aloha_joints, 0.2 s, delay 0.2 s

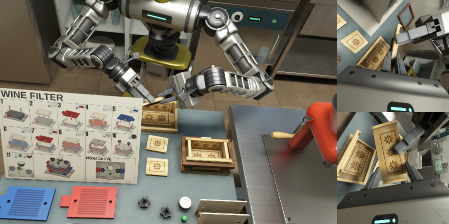R joints 50 24 -48 114 -109 64 -81, 419 67 172, 18 83 -52, 42 42 81, 65. L joints 54 49 -37 111 -74 85 16, 401 117 188, -5 -71 -70, -60 -54 58, 11. Torso joints 404. Base. Camera 1053 222 883, -65 -8 -76, -25 96 12
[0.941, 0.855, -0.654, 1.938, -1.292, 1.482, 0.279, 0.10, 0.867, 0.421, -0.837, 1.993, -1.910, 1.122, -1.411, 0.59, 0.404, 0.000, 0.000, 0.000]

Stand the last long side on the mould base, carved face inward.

[0.940, 0.855, -0.654, 1.937, -1.291, 1.481, 0.276, 0.00, 0.867, 0.422, -0.837, 1.994, -1.911, 1.122, -1.410, 0.77, 0.404, 0.000, 0.000, 0.000]
